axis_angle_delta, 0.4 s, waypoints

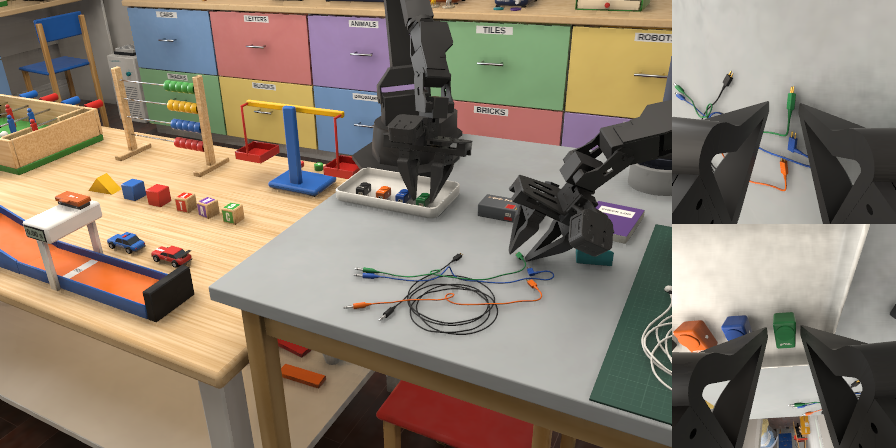R 251 -343 783, 26 2 -96, 0 100 2, 30. L 364 -132 779, 9 -51 -85, -48 73 -49, 27. Camera 1213 101 1275, -75 -49 -45, -52 85 -6

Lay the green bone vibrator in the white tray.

right position: -0.3 -0.3 0.3; rotation: -0.66 0.74 0.13 0.9
left position: -0.1 0.1 0.0; rotation: 0.63 0.61 -0.48 0.2; gripper: 2.8
